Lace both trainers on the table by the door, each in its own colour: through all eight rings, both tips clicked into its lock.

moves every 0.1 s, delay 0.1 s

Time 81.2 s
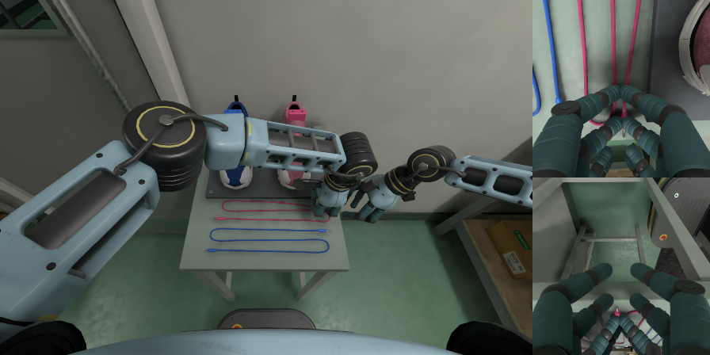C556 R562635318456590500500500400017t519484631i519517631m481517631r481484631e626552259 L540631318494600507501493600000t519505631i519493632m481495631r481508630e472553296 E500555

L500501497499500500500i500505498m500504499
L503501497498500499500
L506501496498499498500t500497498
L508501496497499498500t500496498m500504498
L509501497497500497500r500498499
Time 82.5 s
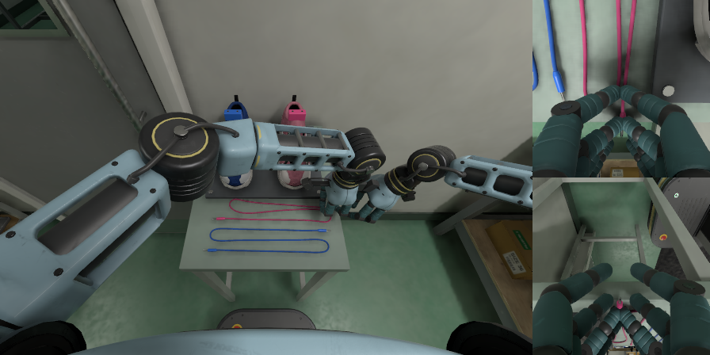C556 R562635318456590500500500400017t519484631i519517631m481517631r481484631e626552259 L547631318499600501500499600000t519505632i519493632m481497630r481507630e476555293 E500555

hold
hold
Lt500495498m500504499r500496499
hold
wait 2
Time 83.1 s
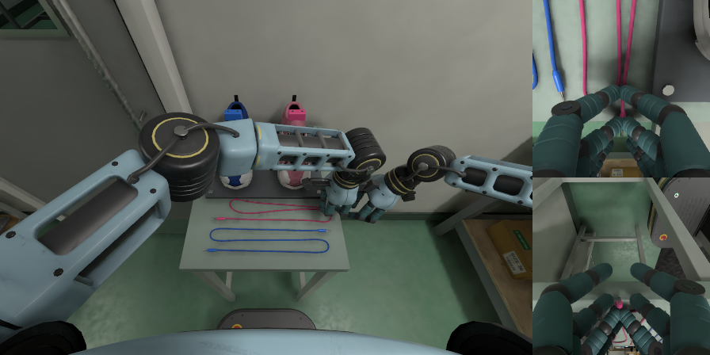C556 R562635318456590500500500400017t519484631i519517631m481517631r481484631e626552259 L547631318499600502500498600000t519505631i519492632m481497630r481507631e476555293 E500555

hold
hold
hold
hold
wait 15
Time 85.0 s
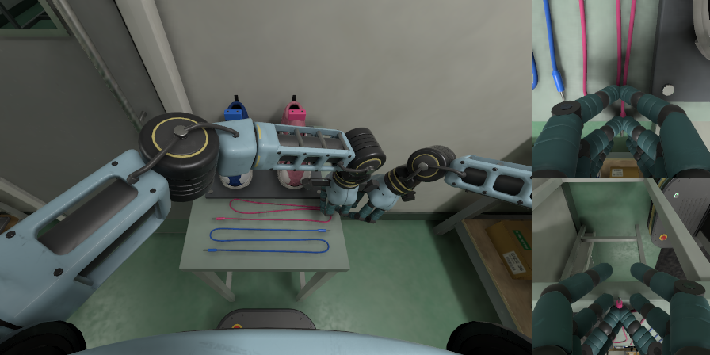C556 R562635318456590500500500400017t519484631i519517631m481517631r481484631e626552259 L547631318499600502500498600000t519505631i519492632m481497631r481507631e476555293 E500555

hold
hold
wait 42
R500501499500501500500t500505500i500495500m500495500r500505500
R501501500500502500500
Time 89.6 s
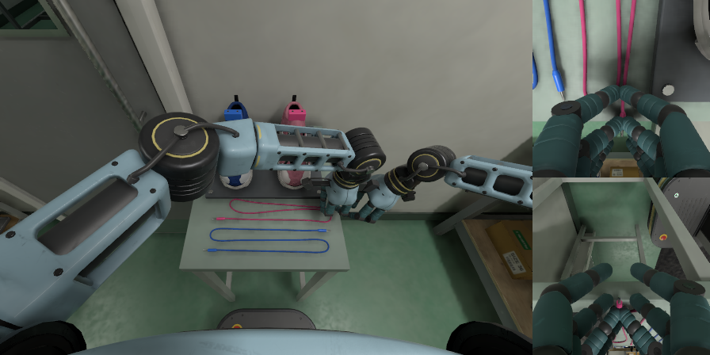C556 R562635318456590500500500400017t519484631i519517631m481517631r481484631e626552259 L547631318499600502500498600000t519505631i519492632m481497630r481507631e476555293 E500555

Rt500506500i500495500m500495500r500505500
R500501499t500506500i500495500m500495500r500505500
Rt500505500i500495500m500495500r500505500
Rt500506500i500495500m500495500r500505500
